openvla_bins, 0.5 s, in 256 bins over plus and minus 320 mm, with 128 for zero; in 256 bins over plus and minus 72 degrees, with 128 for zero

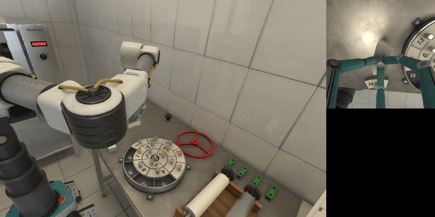R -143 42 731, -10 85 52, 26 53 -81, 9, tips 0 -12 199, 9 6 199, -8 5 199. Base. Camera 543, 7 -86 -51

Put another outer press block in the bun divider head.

131 153 93 132 77 98 0 128 128 128 128 128 128 128 128 128 128 128 128
